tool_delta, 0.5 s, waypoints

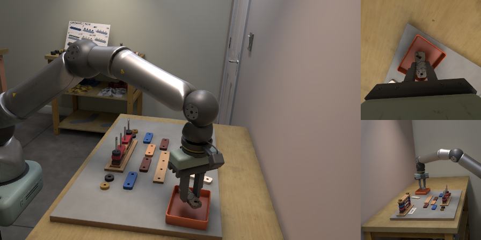R 61 433 593, -1 100 1, -87 0 -49, 25. Base. Camera 501, 3 38 93, 100 -8 0

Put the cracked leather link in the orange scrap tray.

R499498522500501500497 B500500500
